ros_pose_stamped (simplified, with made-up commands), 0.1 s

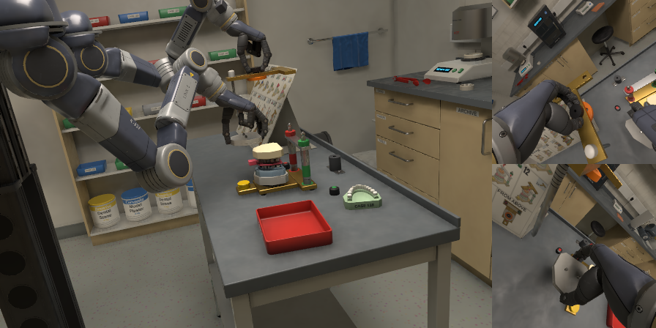R 465 102 126, 0 0 -100, 100 -1 0, 76, tips 15 2 124, 23 93 126, 6 93 125, -10 41 57, -22 41 52. L 543 209 293, 0 0 -100, -100 2 0, 24, tips 15 -25 125, 24 -64 125, 6 -64 125, -10 -43 56, -22 -42 51. Base. Camera 285 -940 393, 16 94 -31, 97 -21 -13
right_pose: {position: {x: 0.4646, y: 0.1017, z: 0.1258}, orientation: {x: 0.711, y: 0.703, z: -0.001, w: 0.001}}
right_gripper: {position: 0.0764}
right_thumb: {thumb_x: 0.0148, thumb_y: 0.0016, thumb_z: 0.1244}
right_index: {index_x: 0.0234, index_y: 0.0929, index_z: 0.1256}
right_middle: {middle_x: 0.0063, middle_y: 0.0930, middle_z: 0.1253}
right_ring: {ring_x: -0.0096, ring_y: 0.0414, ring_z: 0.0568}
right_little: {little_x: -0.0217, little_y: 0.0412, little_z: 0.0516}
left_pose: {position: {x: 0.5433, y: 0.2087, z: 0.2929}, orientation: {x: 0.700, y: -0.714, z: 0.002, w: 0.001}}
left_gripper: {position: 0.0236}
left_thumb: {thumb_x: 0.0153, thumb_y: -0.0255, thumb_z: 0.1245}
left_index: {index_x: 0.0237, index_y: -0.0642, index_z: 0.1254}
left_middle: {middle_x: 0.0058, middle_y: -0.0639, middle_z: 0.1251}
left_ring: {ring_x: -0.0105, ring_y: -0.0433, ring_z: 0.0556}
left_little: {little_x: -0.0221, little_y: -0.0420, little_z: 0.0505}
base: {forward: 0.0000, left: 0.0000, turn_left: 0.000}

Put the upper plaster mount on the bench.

right_pose: {position: {x: 0.4593, y: 0.1131, z: 0.0747}, orientation: {x: 0.711, y: 0.703, z: 0.000, w: 0.000}}
right_gripper: {position: 0.0615}
right_thumb: {thumb_x: 0.0153, thumb_y: 0.0226, thumb_z: 0.1240}
right_index: {index_x: 0.0226, index_y: 0.0819, index_z: 0.1264}
right_middle: {middle_x: 0.0063, middle_y: 0.0843, middle_z: 0.1243}
right_ring: {ring_x: -0.0096, ring_y: 0.0418, ring_z: 0.0560}
right_little: {little_x: -0.0215, little_y: 0.0415, little_z: 0.0508}
left_pose: {position: {x: 0.5435, y: 0.2073, z: 0.2939}, orientation: {x: 0.700, y: -0.714, z: 0.002, w: 0.000}}
left_gripper: {position: 0.0087}
left_thumb: {thumb_x: 0.0166, thumb_y: -0.0445, thumb_z: 0.1195}
left_index: {index_x: 0.0222, index_y: -0.0554, index_z: 0.1232}
left_middle: {middle_x: 0.0056, middle_y: -0.0551, middle_z: 0.1214}
left_ring: {ring_x: -0.0107, ring_y: -0.0436, ring_z: 0.0554}
left_little: {little_x: -0.0214, little_y: -0.0412, little_z: 0.0511}
base: {forward: -0.0001, left: -0.0002, turn_left: 0.000}
